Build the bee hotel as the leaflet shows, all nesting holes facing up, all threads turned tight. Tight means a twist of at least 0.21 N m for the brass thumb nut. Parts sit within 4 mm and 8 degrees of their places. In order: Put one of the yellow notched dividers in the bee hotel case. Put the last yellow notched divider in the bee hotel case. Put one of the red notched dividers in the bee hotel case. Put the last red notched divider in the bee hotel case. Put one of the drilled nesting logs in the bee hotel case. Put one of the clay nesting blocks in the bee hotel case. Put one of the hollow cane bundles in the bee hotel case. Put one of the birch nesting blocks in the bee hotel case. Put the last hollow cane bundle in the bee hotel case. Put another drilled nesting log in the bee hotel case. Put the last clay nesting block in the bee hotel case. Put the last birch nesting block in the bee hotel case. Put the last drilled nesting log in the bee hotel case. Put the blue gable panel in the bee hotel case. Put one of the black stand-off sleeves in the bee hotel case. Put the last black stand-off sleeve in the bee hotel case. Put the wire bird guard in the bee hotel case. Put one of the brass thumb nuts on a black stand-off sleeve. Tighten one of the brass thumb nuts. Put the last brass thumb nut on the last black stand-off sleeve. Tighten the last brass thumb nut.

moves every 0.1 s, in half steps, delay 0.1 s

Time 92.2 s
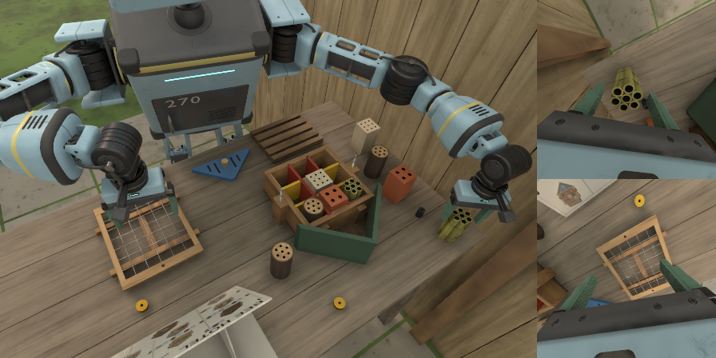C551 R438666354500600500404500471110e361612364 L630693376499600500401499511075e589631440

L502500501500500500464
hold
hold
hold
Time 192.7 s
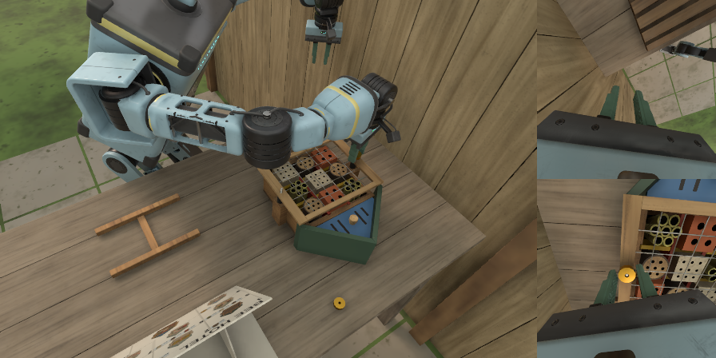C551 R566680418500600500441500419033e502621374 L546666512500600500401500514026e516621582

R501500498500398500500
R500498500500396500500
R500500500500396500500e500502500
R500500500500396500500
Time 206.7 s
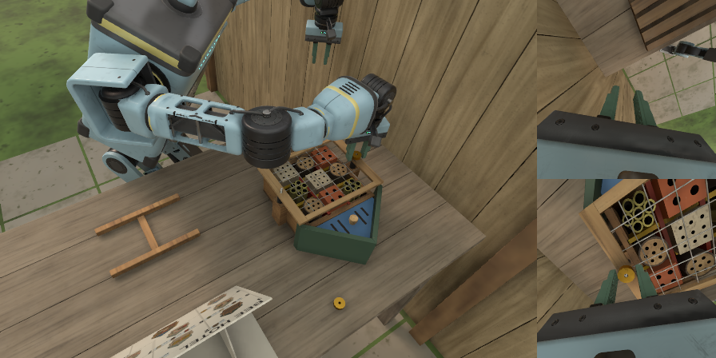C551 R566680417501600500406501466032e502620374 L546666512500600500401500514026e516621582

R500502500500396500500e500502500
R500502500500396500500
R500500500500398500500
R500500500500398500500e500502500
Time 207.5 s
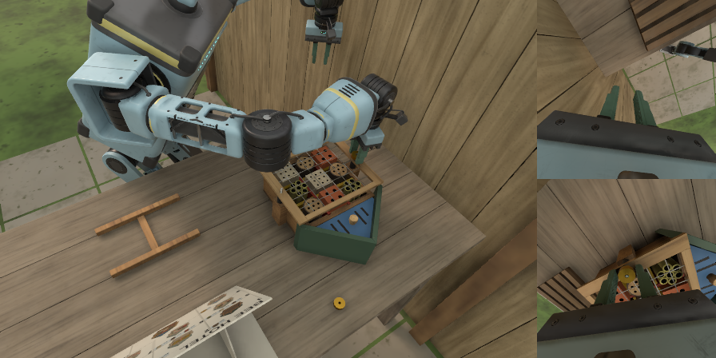C551 R566680418500600500534500406032e502622374 L546666512500600500401500514026e516621582

R500500500500396500500
R500500500500396500500e498502499
R500500500500398500500
R500500500500398500500
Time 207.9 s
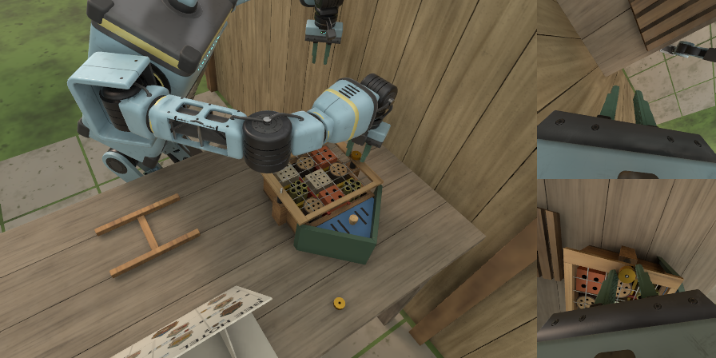C551 R566680418500600500591500458032e503623374 L546666512500600500401500514026e516621582

R500502500500396500500e498502499
R500500500500396500500
R500498500500396500500e500498500
R500500500500396500500
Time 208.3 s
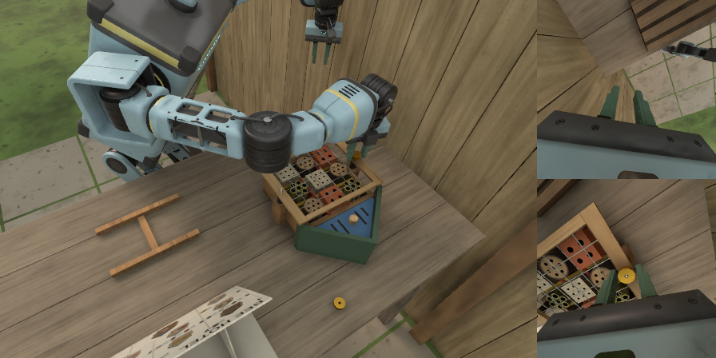C551 R566680417500600500594500534032e503623374 L546666512500600500401500514026e516621582

R500500500500396500500
R500500500500396500500e498500499
R500500500500396500500
R500500500500396500500
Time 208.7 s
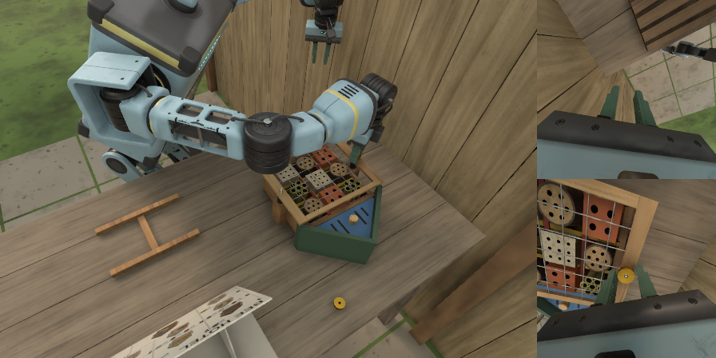C551 R566680417500600499543501590032e503624374 L546666512500600500401500514026e516621582

R500502500500404500500e500498500
R501500498500440500500
hold
hold
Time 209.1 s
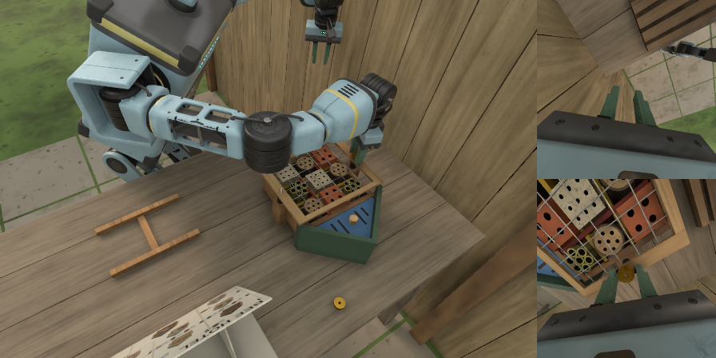C551 R566680417500600499479501598032e503623374 L546666512500600500401500514026e516621582

R500500500500500500489
hold
hold
hold
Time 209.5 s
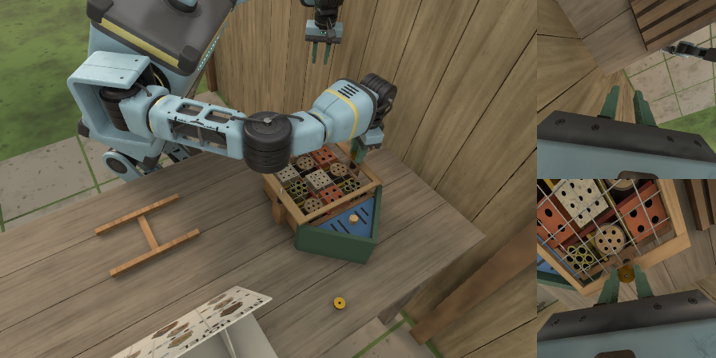C551 R566680417500600499478501598026e503624374 L546666512500600500401500514026e516621582

R500500500500508500500
R499500502500544500494
R499500502500582500500
R499500502500600500500e500496500
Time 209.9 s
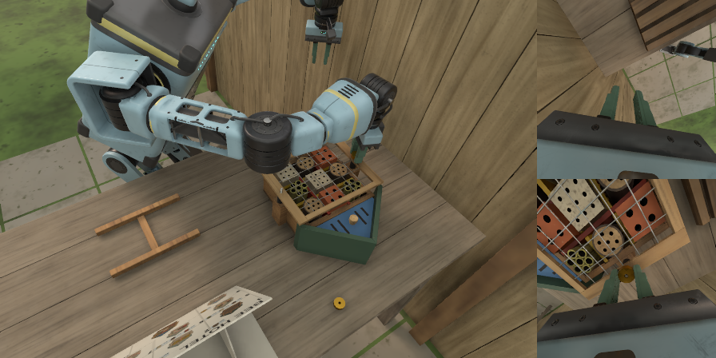C551 R566680417500600499492501600025e503624374 L546666512500600500401500514026e516621582

R499500502500604500500
R499500502500604500500
R499500502500604500500e500498500
R499500502500602500500
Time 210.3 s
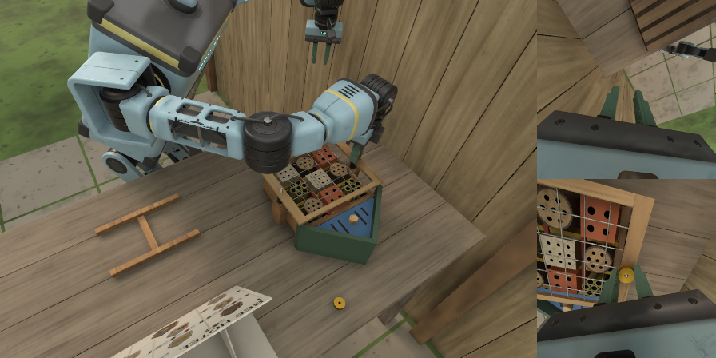C551 R566680417500600499556501583025e503624374 L546666512500600500401500514026e516621582

R499500502500604500500
R499500502500604500500e500496500
R501500503500604500500
R501500503500604500500
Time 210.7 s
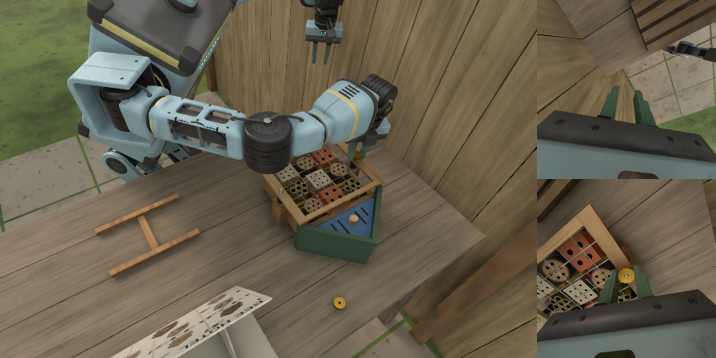C551 R566680417500600500600500510025e503623374 L546666512500600500401500514026e516621582

R501500503500604500500e500496500
R501500503500604500500
R501500503500602500500
R501500503500602500500e498496499
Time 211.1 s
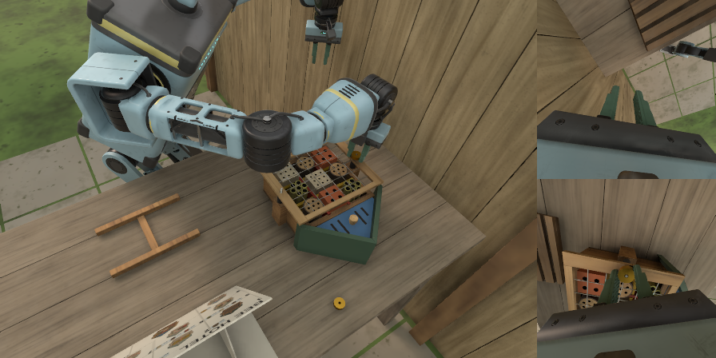C551 R566680417500600500577500436025e503623374 L546666512500600500401500514026e516621582

R501500503500604500500
R501500503500604500500
R501500503500604500500e498496499
R501500503500604500500
